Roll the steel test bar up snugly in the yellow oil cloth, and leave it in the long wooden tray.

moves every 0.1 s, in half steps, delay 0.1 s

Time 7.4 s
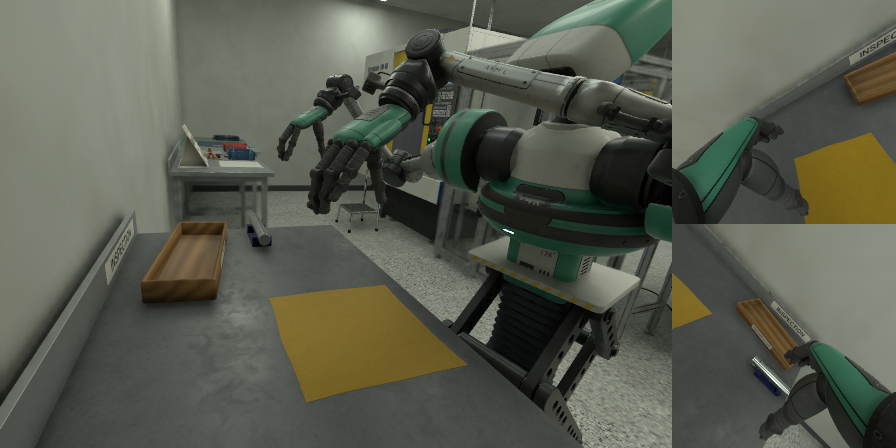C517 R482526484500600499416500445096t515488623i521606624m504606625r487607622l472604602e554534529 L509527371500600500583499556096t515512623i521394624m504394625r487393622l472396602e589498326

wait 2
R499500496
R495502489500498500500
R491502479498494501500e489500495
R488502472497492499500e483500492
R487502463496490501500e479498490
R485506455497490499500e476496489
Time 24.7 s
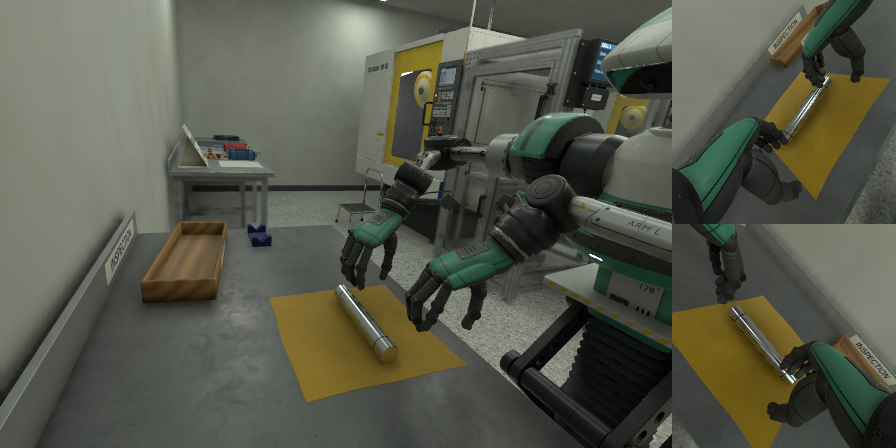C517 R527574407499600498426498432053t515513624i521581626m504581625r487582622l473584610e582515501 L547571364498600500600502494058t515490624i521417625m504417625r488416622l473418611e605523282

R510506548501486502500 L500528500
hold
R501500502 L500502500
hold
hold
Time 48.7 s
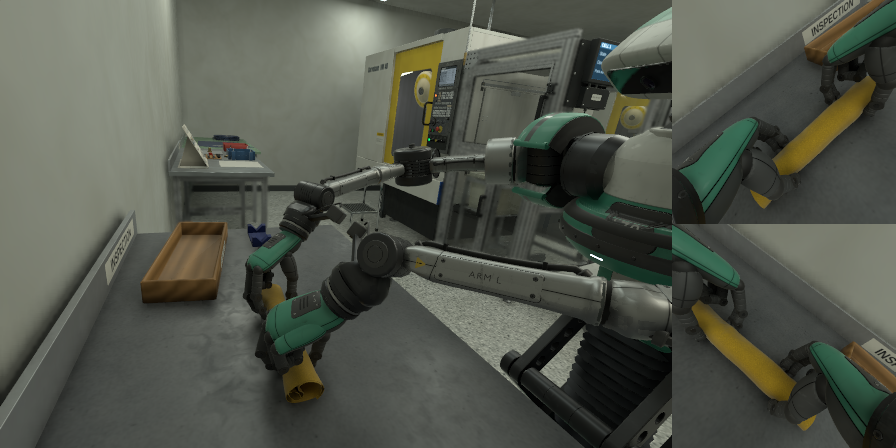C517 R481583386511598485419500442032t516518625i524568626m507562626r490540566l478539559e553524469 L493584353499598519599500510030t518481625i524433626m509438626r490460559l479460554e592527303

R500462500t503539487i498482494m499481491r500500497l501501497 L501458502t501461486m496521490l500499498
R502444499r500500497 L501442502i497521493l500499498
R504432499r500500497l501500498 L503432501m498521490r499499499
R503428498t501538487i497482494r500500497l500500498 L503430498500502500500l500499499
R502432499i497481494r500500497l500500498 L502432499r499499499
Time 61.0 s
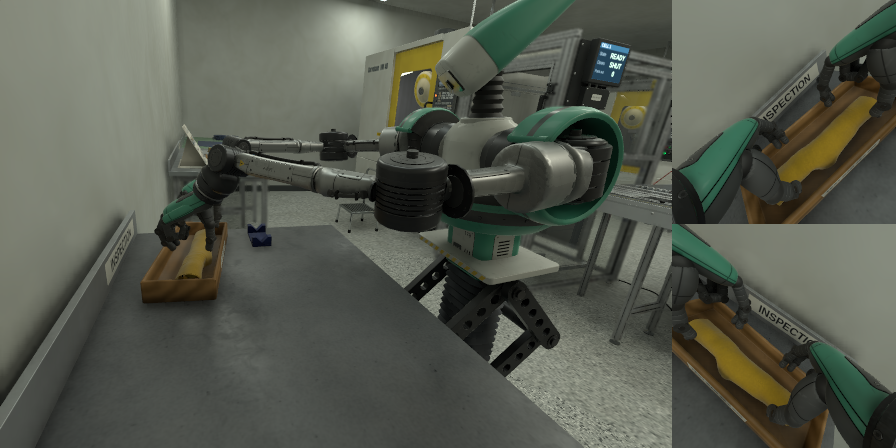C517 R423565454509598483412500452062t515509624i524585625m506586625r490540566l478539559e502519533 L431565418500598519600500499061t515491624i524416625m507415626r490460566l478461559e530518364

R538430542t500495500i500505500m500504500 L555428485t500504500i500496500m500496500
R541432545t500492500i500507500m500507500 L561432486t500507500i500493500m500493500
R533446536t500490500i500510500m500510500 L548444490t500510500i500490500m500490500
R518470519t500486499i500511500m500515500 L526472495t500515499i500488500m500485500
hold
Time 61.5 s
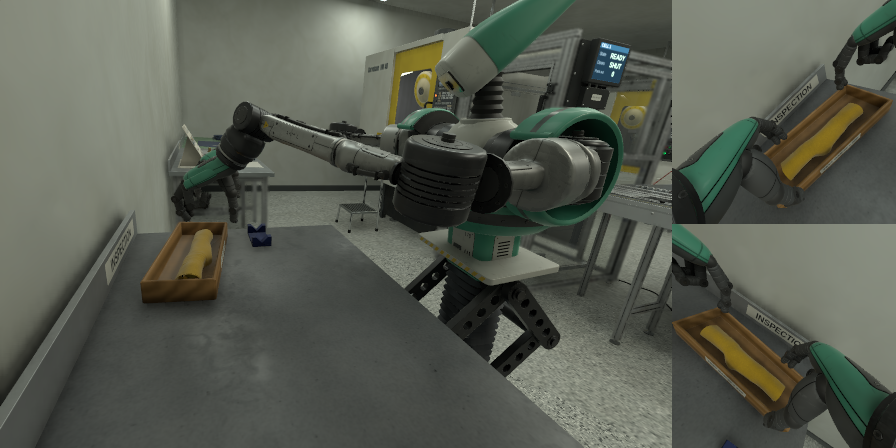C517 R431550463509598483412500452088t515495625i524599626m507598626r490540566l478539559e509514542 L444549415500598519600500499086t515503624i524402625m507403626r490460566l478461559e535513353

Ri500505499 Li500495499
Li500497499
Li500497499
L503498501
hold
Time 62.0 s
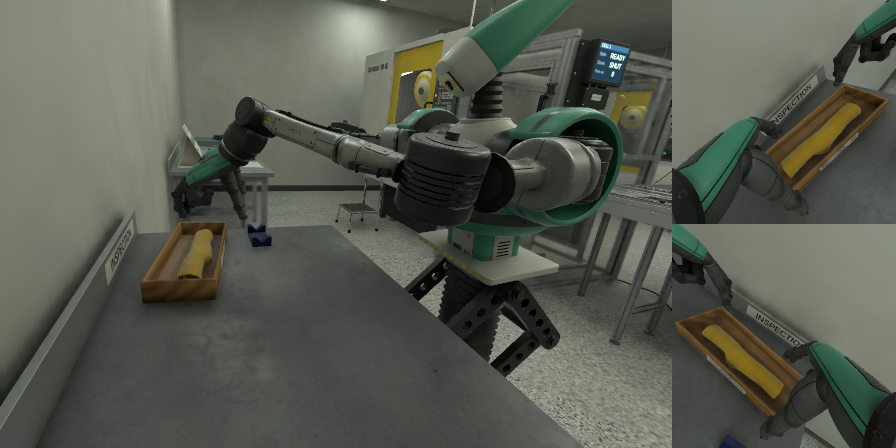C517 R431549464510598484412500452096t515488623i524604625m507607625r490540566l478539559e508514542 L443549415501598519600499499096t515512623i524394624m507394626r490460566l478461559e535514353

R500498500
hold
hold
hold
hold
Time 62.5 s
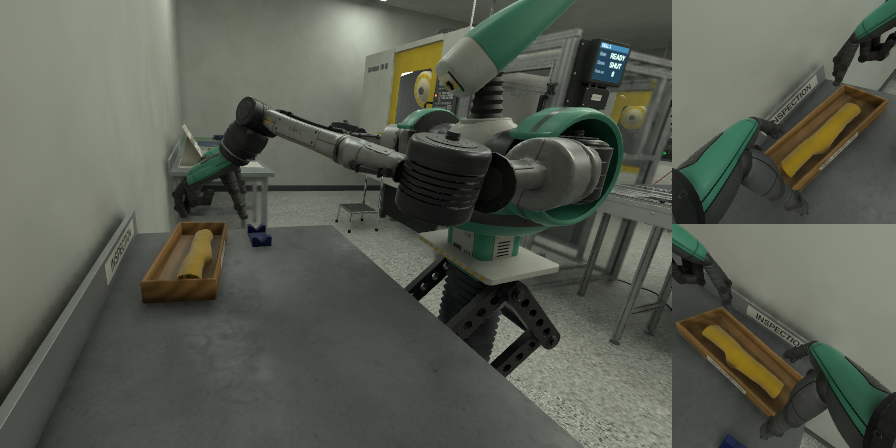C517 R431549464510598484412500452096t515488623i524604625m507607625r490540566l478539559e508514542 L444549415501598519600499499096t515512623i524394624m507394626r490460566l478461559e535514353

hold
hold
hold
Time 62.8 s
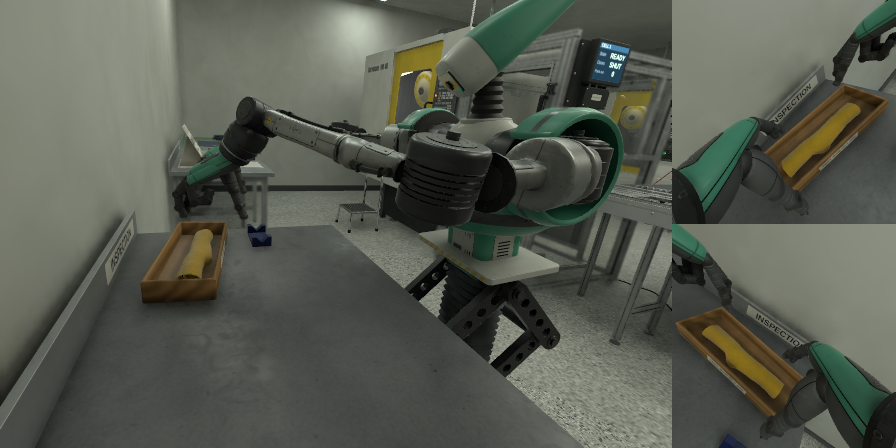C517 R431549464510598484412500452096t515488623i524604625m507607625r490540566l478539559e508514542 L444549415501598519600499499096t515512623i524394624m507394626r490460566l478461559e535514353

hold
hold
hold
hold
hold
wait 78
done
